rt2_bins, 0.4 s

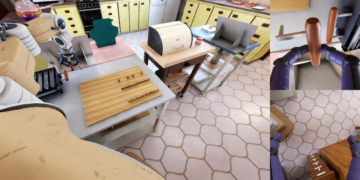R 246 -375 434, 42 11 -90, 64 -74 21, 126, tips 0 -74 146, 0 74 147. L 332 761 178, 2 44 -90, -88 44 20, 16, tips 0 16 145, 0 -17 146. Base. Head 34 49. Camera 81 45 611, 54 37 -75, 56 -83 0

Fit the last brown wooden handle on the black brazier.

0 128 128 128 128 128 128 0 128 128 128 128 128 128 128 128 128 128 128 128 251 128 128 128 128 128 128 44 175 127 128 128
